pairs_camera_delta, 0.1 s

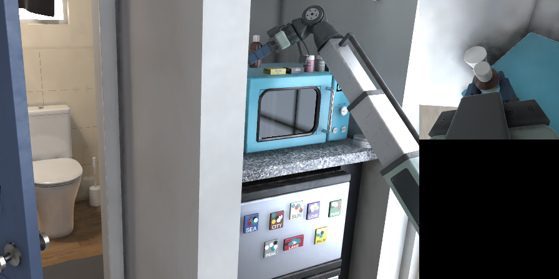R 135 -257 1381, -84 48 27, 16 -27 95, 41. Camera 1592, 2 -96 -27

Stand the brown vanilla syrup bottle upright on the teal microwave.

position x=+0 y=-1 z=+3 rotation rx=+0.0 ry=+1.0 rz=+0.3 grip=-10
